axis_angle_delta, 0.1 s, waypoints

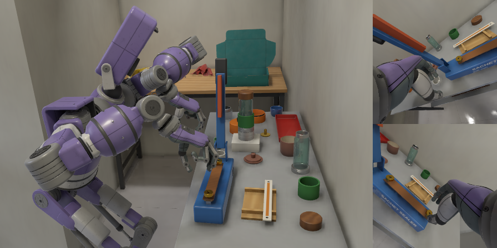R 518 -250 167, 10 0 -99, 95 31 10, 40, tips 15 19 124, 24 74 126, 6 74 125, -10 40 66. L 410 -6 175, -5 13 -99, -93 -38 0, 40, tips 15 -19 124, 24 -74 125, 6 -74 125, -10 -40 67. Base. Camera 828 -1175 682, -32 87 -37, 95 32 -6

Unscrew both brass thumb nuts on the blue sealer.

right position: 1.1 -0.6 -1.4; rotation: -0.18 -0.97 0.15 2.1; gripper: 4.0; thumb: 0.0 0.0 0.0; index: 0.0 0.0 0.0; middle: 0.0 0.0 0.0; ring: 0.1 0.0 0.0
left position: 1.9 -3.4 -1.2; rotation: -0.42 -0.11 -0.90 6.7; gripper: 4.0; thumb: 0.0 0.0 0.0; index: 0.0 0.0 0.0; middle: 0.0 0.0 0.0; ring: 0.0 -0.1 0.0
base: 0.0 0.1 0.0
